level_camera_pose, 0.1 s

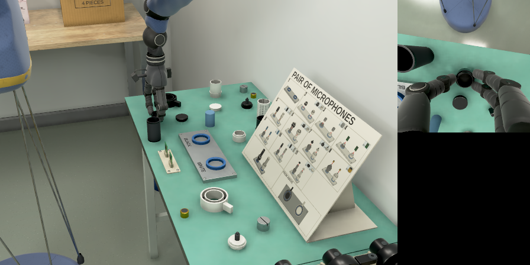R -142 734 1481, -1 100 0, -37 0 93, 34, tips 0 -28 177, 15 28 178, -15 28 178. Base. Camera 1576, 0 48 88, 100 0 0
R465683620499600500463500593034t500500500i500500500m500500500 B500500500

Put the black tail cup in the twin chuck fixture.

R470679615499600500463500593019t500508498i500493498m500494499
